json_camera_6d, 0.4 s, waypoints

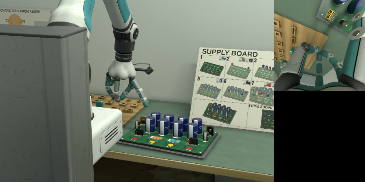R -64 26 1605, -10 92 37, -79 15 -59, 7, tips 0 -10 142, 111 -36 131, 8 10 143, -7 10 143, -110 -36 132. Base. Camera 607, -1 -96 -30
{"arm": {"position": [-0.064, 0.026, 1.605], "rotation": [0.603, 0.353, -0.715, -0.791, 0.149, -0.593], "gripper": 0.007, "thumb": [0.000, -0.010, 0.142], "index": [0.111, -0.036, 0.131], "middle": [0.008, 0.010, 0.143], "ring": [-0.007, 0.010, 0.143], "little": [-0.110, -0.036, 0.132]}, "base": [0.000, 0.000, 0.000]}

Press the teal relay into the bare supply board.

{"arm": {"position": [-0.119, -0.002, 1.703], "rotation": [0.837, 0.241, -0.491, -0.538, 0.202, -0.818], "gripper": 0.022, "thumb": [0.000, -0.019, 0.148], "index": [0.113, -0.037, 0.128], "middle": [0.011, 0.016, 0.147], "ring": [-0.011, 0.015, 0.147], "little": [-0.113, -0.037, 0.129]}, "base": [0.000, 0.000, 0.000]}
